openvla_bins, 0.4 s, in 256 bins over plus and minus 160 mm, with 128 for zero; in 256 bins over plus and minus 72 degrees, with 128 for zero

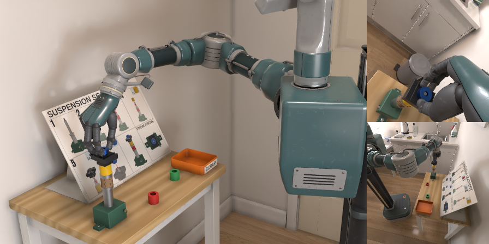R -207 68 1208, 1 92 38, -57 32 -76, 20, tips 16 29 124, 24 63 125, 6 64 124, -10 42 56, -22 41 51. Base. Camera 1469, -3 -93 -36

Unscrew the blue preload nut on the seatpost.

128 128 128 126 55 99 15 127 127 128 128 128 128 128 128 128 128 128 128 128 128 128 128 128 128
